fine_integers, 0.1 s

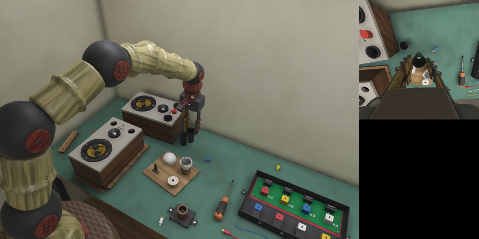R 692 -5 167, 2 1 -100, 6 -100 -1, 40. Base. Camera -30 -477 954, 61 45 -65, 59 -81 0
69239,-477,16737,-31332,-864,-260,3967,0,0,0

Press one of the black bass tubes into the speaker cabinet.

68585,738,21747,-31224,-2096,-1601,2809,0,-6,0
